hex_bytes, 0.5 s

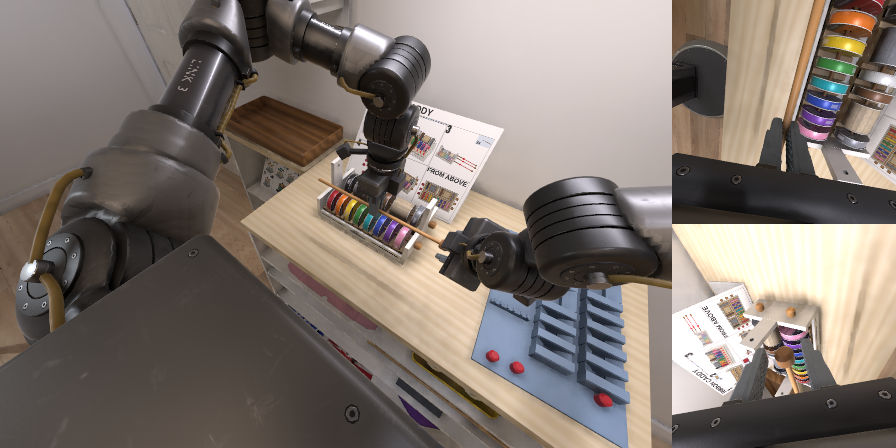R 228 422 292, 3 76 65, -50 58 -65, 40. L 92 425 400, 0 100 0, 61 0 79, 7. Base. Head 40 50. Camera 625, 0 77 64, 100 0 0

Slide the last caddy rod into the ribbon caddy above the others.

7FC7FC8297F37F280FE4A800800800800800800FFF800800800800800
